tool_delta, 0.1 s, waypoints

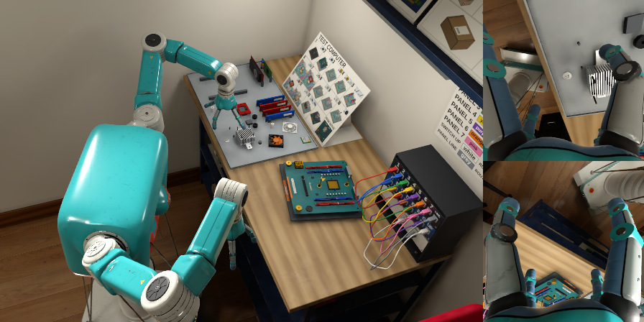R 23 1084 690, 0 100 -1, -18 1 98, 126, tips 0 -73 123, 72 0 123, 0 72 123, -72 0 123. L 0 1227 1354, 0 100 0, 61 0 79, 110, tips 0 62 123, 97 0 108, 0 -61 124, -96 0 109. Base. Camera 1326, 4 73 68, 100 -5 0

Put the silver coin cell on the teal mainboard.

R500500500500500501500r500500500 L475484501499500499485t500494499i500500500m500510499r500500500 B500500500
